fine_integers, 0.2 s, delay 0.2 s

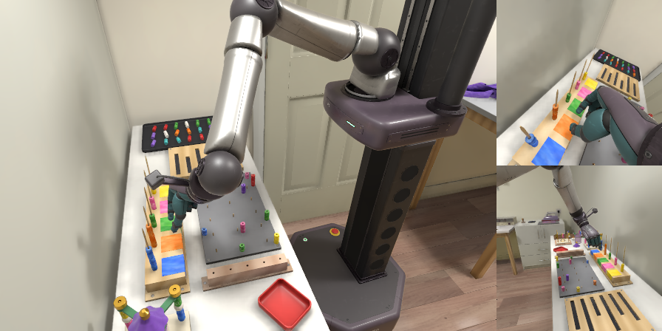R 632 161 88, 34 4 -94, 10 -99 0, 11, tips 15 28 125, 15 66 126, 6 43 72, -10 40 66, -22 40 59. Base. Camera 614 699 611, -23 -78 -59, -96 29 -1
63212,16118,8800,-30709,-1544,-5485,1135,1537,2811,12475,1515,6617,12573,637,4275,7150,-1001,4012,6594,-2194,3962,5864,0,0,0

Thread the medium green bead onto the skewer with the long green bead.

52571,15183,7660,-30654,-2089,-5354,1109,1571,2776,12473,1470,6585,12578,632,4373,7436,-1003,4013,6598,-2087,3917,5930,-10,-1,0
